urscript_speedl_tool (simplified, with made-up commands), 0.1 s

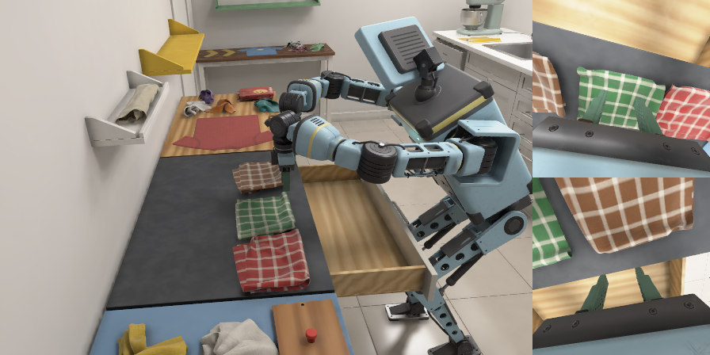R 68 689 1484, 0 100 3, -7 -3 100, 49. L 36 681 1252, 0 100 0, 7 0 -100, 49. Base. Camera 1600, -2 46 89, 100 4 0

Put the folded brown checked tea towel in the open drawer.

right: speedl(in_tool([0.000, 0.000, 0.000, 0.00, 0.00, 0.00]), a=5)
right: rq_move(142)
left: speedl(in_tool([0.000, 0.000, 0.000, 0.00, 0.00, 0.00]), a=5)
left: rq_move(142)
set_base([0.181, -0.154, 0.00])
